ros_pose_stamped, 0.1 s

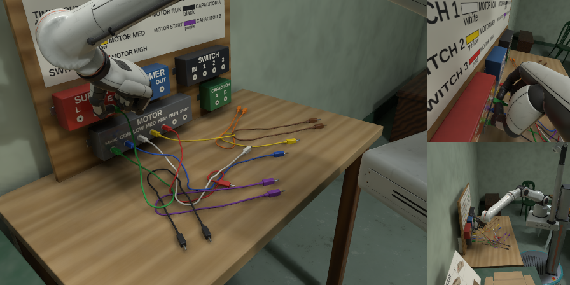R 633 508 158, 44 14 -89, 32 -95 1, 0, tips 23 53 153, 26 81 157, 9 64 89, -14 61 79, -32 60 72. Base. Camera -188 637 497, 79 -37 -48, -44 -90 -4
pose: {position: {x: 0.6326, y: 0.5082, z: 0.1580}, orientation: {x: -0.958, y: -0.157, z: -0.237, w: 0.033}}
gripper: {position: 0.0000}
thumb: {thumb_x: 0.0229, thumb_y: 0.0528, thumb_z: 0.1534}
index: {index_x: 0.0262, index_y: 0.0806, index_z: 0.1571}
middle: {middle_x: 0.0094, middle_y: 0.0636, middle_z: 0.0887}
ring: {ring_x: -0.0143, ring_y: 0.0611, ring_z: 0.0793}
little: {little_x: -0.0316, little_y: 0.0598, little_z: 0.0719}
base: {forward: 0.0000, left: 0.0000, turn_left: 0.000}

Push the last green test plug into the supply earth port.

pose: {position: {x: 0.6393, y: 0.5135, z: 0.1592}, orientation: {x: -0.958, y: -0.159, z: -0.237, w: 0.034}}
thumb: {thumb_x: 0.0279, thumb_y: 0.0710, thumb_z: 0.1441}
index: {index_x: 0.0300, index_y: 0.0597, index_z: 0.1446}
middle: {middle_x: 0.0093, middle_y: 0.0636, middle_z: 0.0879}
ring: {ring_x: -0.0144, ring_y: 0.0610, ring_z: 0.0791}
little: {little_x: -0.0310, little_y: 0.0599, little_z: 0.0721}
base: {forward: 0.0002, left: 0.0002, turn_left: 0.000}
